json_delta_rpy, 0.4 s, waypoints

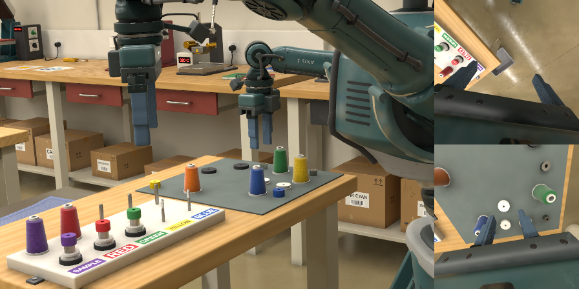R 249 -538 101, 0 1 -100, -61 -79 -1, 44. L 448 130 280, 0 0 -100, 0 100 0, 110. Base. Camera 339 1143 479, 1 -98 -22, -100 0 -5

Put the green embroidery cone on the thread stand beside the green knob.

{"right": {"position": {"x": -52.6, "y": -76.4, "z": -8.8}, "rotation": {"roll": -0.4, "pitch": 0.3, "yaw": 15.6}}, "left": {"position": {"x": -0.1, "y": 0.0, "z": 0.3}}}
